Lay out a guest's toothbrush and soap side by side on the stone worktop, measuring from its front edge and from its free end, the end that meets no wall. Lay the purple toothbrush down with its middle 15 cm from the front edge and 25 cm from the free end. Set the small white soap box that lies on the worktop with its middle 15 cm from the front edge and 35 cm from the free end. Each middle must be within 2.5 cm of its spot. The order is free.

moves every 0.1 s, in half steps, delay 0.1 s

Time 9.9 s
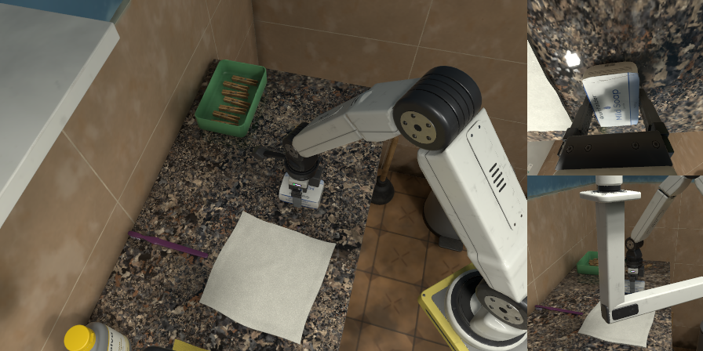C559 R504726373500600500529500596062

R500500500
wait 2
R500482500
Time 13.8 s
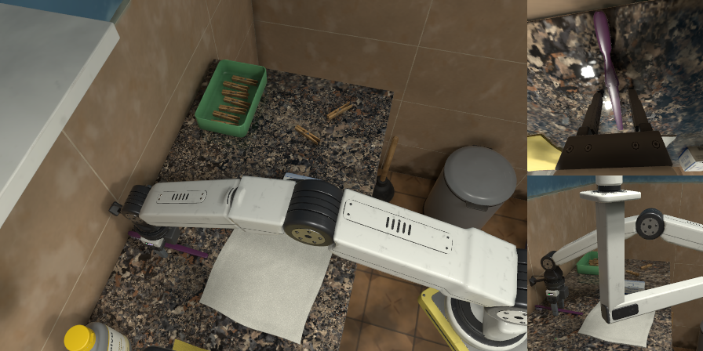C559 R431728343500600500529500596038

hold
hold
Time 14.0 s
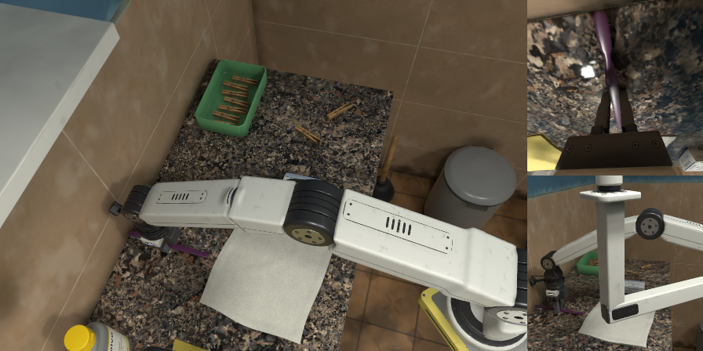C559 R431728343500600500529500596013

R500496500
R502478500
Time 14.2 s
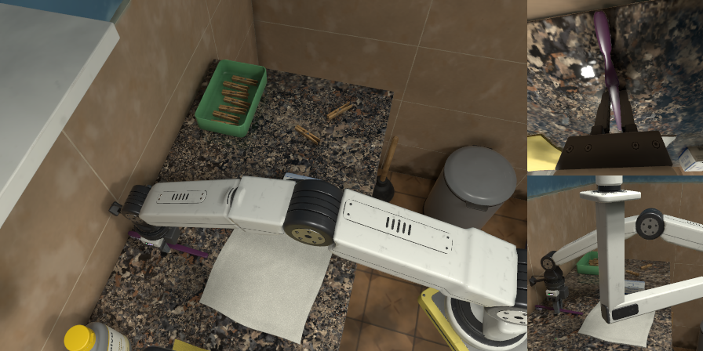C559 R431728343500600500529500596013

R504456502
R511446507
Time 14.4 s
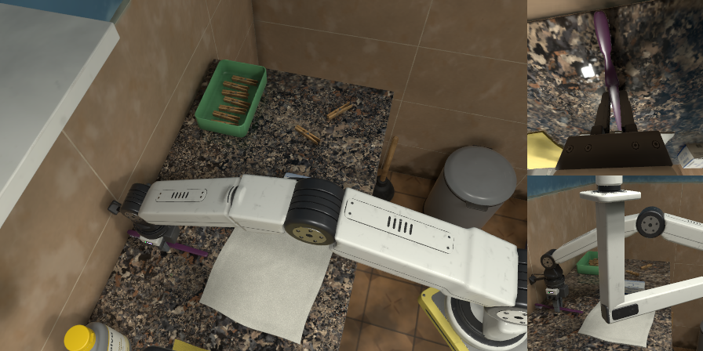C559 R431725343500600500529500596013

R515450511
R513470509
